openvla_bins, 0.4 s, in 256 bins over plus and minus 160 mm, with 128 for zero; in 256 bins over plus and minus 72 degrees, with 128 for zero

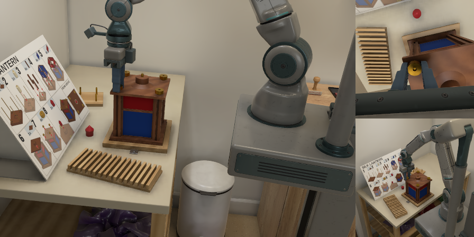R -172 -94 1134, -8 90 43, 20 -41 89, 23. Base. Camera 619, 8 -89 -44

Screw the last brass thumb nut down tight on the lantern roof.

128 128 128 124 184 155 0 128 128 128
